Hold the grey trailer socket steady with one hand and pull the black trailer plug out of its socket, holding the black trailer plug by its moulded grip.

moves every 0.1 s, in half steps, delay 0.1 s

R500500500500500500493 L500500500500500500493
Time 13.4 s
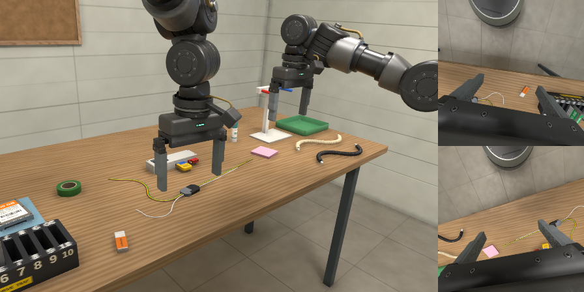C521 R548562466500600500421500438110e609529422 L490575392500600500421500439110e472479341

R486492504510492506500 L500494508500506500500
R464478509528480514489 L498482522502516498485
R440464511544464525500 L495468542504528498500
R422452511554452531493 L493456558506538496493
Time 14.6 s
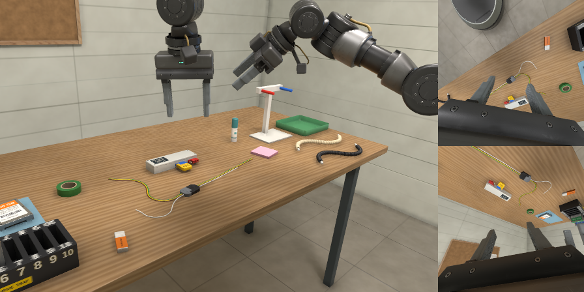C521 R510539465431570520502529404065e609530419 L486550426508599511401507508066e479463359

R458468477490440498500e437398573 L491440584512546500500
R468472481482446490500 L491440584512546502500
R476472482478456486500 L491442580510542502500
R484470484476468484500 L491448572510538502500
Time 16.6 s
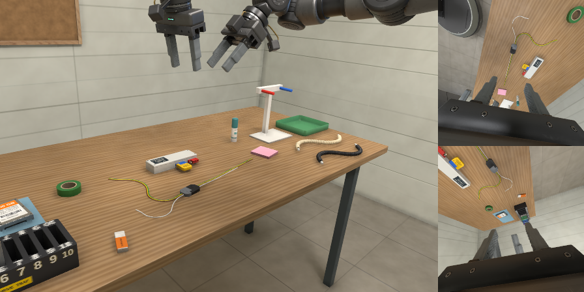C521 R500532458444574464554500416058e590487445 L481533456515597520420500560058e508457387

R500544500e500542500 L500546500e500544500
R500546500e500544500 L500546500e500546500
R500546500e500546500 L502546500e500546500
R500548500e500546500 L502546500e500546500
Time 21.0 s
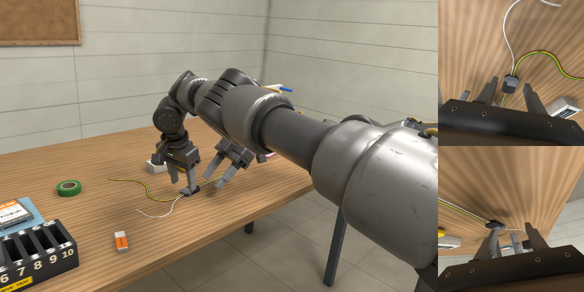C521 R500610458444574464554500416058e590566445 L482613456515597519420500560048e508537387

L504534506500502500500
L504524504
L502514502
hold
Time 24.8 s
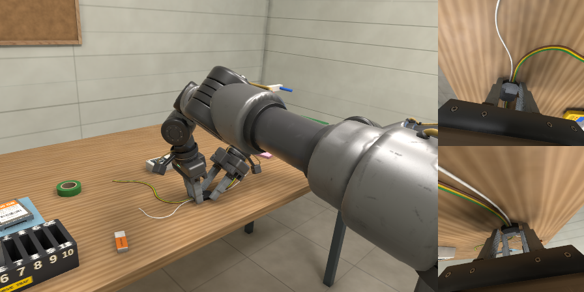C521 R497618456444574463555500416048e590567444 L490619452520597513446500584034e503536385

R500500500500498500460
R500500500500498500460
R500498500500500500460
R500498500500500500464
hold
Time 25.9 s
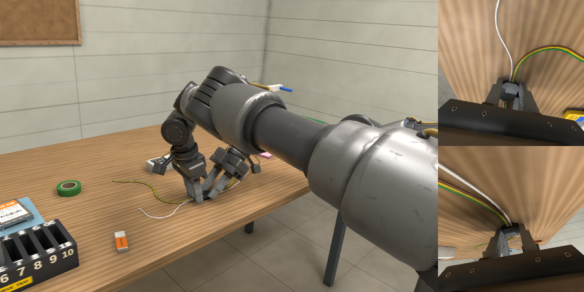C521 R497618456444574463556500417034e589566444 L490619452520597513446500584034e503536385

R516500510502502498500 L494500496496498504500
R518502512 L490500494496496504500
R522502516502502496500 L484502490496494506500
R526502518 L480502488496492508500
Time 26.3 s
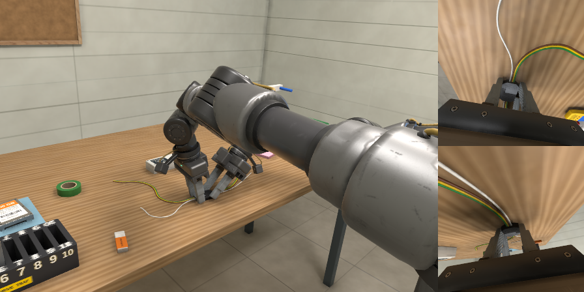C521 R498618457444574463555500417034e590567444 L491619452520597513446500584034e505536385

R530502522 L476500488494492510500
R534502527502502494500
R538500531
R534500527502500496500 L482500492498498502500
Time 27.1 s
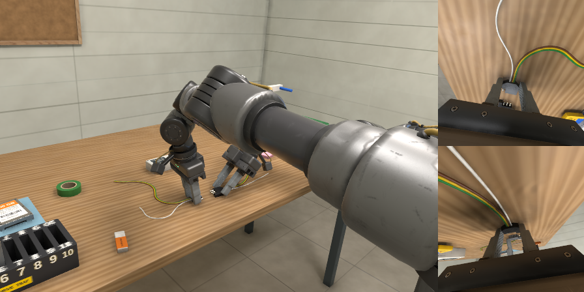C521 R506618462444574463555500417034e594570448 L489619451520597513446500584034e503535385

hold
R500500500
hold
R500500500500500500516 L500500500502500500516
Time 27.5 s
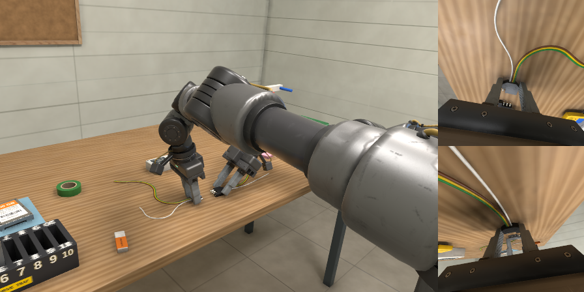C521 R506618462444574463556500417034e595569448 L489619451520597513446500584034e503536385

hold
L500500500500500500500
hold
hold
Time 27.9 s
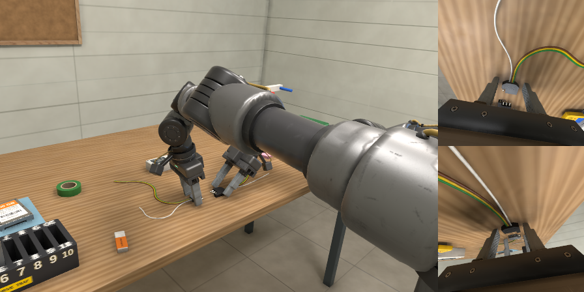C521 R506618462444574463556500417050e595569448 L489619451520597513446500584050e503536384

hold
R502490500500500500506 L498490498500500500506
R506472502 L496472496
R508462504500500500522 L494462494500500500522
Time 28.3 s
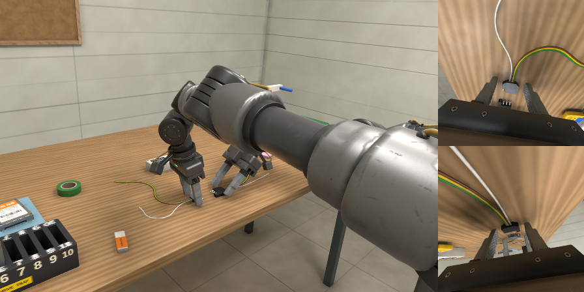C521 R506617462444574463556500417056e595569448 L488618451520597513446500584056e503535384

R510464504 L496466492
R508472502 L496474494
R508476502500500500500 L496478494
R508478500 L496476494
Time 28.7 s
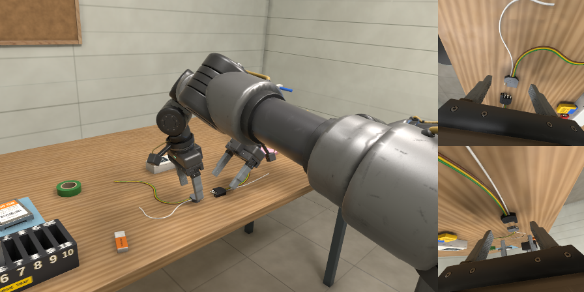C521 R508610463444574463555500417078e595567450 L487611450520597513446500584078e501531383

R510476500 L496476492
R508474500 L496476492
R502468502502500502500e486504486 L496478492
R504470502502500502522e473522462 L496476494500500500522
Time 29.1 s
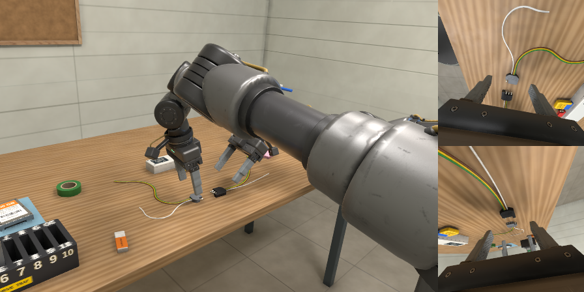C521 R510605464444574463555500417078e595565450 L487607448520597513446500584078e500527381

R512478500500500500500e457528439 L494470490
R516490500498500498500e463516449 L490460484
Re478508470 L488454480
R504502498 L490452478
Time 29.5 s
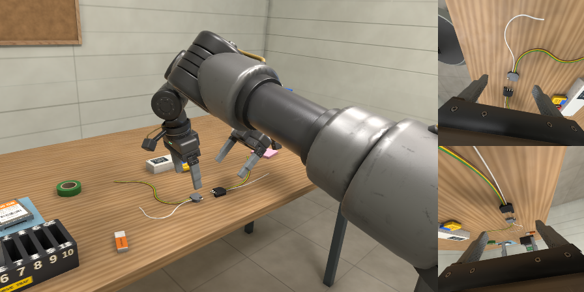C521 R511601464444574463555501417100e589569442 L485600446520597513446500584100e498523379

L494466484
L496482492
hold
hold
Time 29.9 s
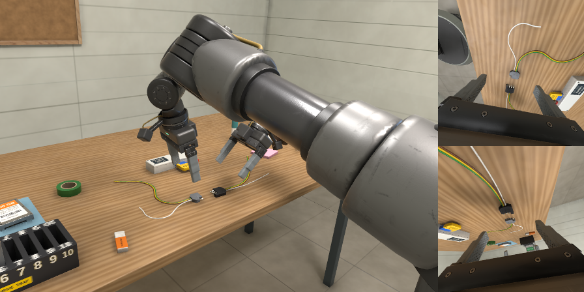C521 R512601464444574463555500417100e588569440 L484594443520597513446500584100e495517375

hold
hold
hold
hold
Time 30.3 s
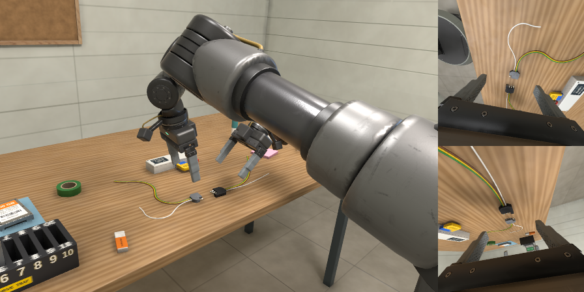C521 R512601464444574463555500417100e588569440 L484594443520597513446500584100e496517375

hold
hold
hold
hold
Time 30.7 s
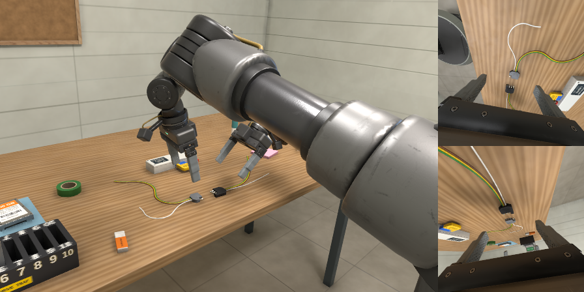C521 R512601464444574463555500417100e588569440 L484595443520597513446500584100e496517375

done
